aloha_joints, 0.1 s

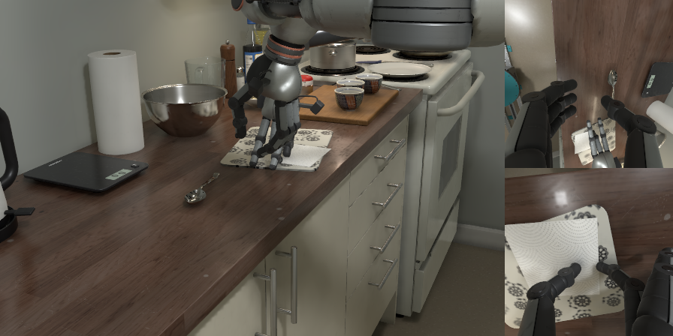R joints 80 -6 -91 23 -95 81 121, 701 -12 24, 0 -2 -100, 4 100 -2, 22, tips 0 -21 145, 23 101 131, 0 19 146, -23 101 131. L joints 96 50 -98 92 -99 72 41, 635 278 153, 34 -2 -94, 94 -6 34, 37, tips 0 28 144, 23 -26 147, 0 -26 147, -23 -26 146. Torso joints 772. Base. Camera 225 1189 465, 39 -85 -35, -91 -41 -2
[1.680, 0.868, -1.710, 1.606, -1.728, 1.249, 0.715, 0.29, 0.000, 0.028, 0.144, 0.023, -0.026, 0.147, 0.000, -0.026, 0.147, -0.023, -0.026, 0.146, 1.392, -0.099, -1.587, 0.395, -1.659, 1.414, 2.119, 0.18, 0.000, -0.021, 0.145, 0.023, 0.101, 0.131, 0.000, 0.019, 0.146, -0.023, 0.101, 0.131, 0.772, 0.000, 0.000, 0.000]

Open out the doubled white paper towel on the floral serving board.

[1.680, 0.868, -1.710, 1.605, -1.728, 1.249, 0.714, 0.29, 0.000, 0.028, 0.144, 0.023, -0.026, 0.147, 0.000, -0.026, 0.147, -0.023, -0.026, 0.146, 1.388, -0.082, -1.580, 0.418, -1.653, 1.406, 2.123, 0.17, 0.000, -0.021, 0.145, 0.023, 0.102, 0.130, 0.000, 0.017, 0.146, -0.023, 0.102, 0.130, 0.772, 0.000, 0.000, 0.000]
